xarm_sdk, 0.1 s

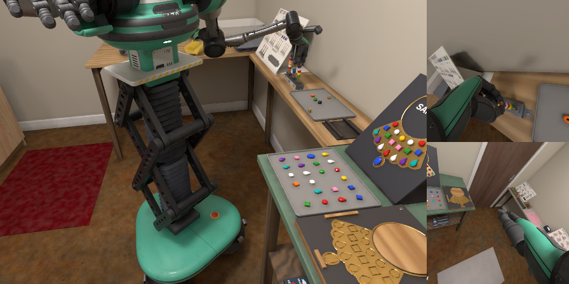R 342 -377 1263, 0 0 -100, 100 0 0, 30, tips 55 104 74, 27 143 97, 5 153 102, -18 145 97, -40 123 85. L 155 650 917, -1 -1 -100, 15 -99 1, 6, tips 15 -35 124, 21 -58 126, 4 -53 125, -13 -51 122, -28 -53 109. Base. Camera 799 -507 1334, -62 57 -55, 70 72 -4
right.set_servo_cartesian([341.8, -377.3, 1263.1, -179.9, -0.2, 90.1])
right.set_gripper_position(261)
right.move_thumb(55.2, 103.7, 74.4)
right.move_index(26.6, 143.1, 97.2)
right.move_middle(4.5, 153.3, 102.2)
right.move_ring(-17.6, 144.7, 97.3)
right.move_little(-39.8, 122.6, 85.4)
left.set_servo_cartesian([155.1, 649.7, 917.4, 179.7, 0.7, 8.6])
left.set_gripper_position(52)
left.move_thumb(15.3, -34.8, 124.3)
left.move_index(20.8, -58.1, 125.8)
left.move_middle(4.2, -53.3, 124.5)
left.move_ring(-12.8, -50.6, 122.0)
left.move_little(-28.0, -52.7, 109.2)
base.move(0.0, 0.0, 0.0)

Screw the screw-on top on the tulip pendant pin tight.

right.set_servo_cartesian([341.8, -377.4, 1263.1, -179.9, -0.2, 90.0])
right.set_gripper_position(260)
right.move_index(26.7, 143.2, 97.1)
right.move_middle(4.5, 153.4, 101.3)
right.move_ring(-17.8, 144.4, 97.8)
right.move_little(-39.9, 122.6, 85.3)
left.set_servo_cartesian([155.3, 650.6, 917.2, 179.7, 0.2, -8.9])
left.set_gripper_position(0)
left.move_thumb(16.0, -44.7, 121.3)
left.move_index(20.8, -50.1, 122.8)
left.move_middle(4.3, -51.9, 123.9)
left.move_ring(-12.8, -50.5, 122.0)
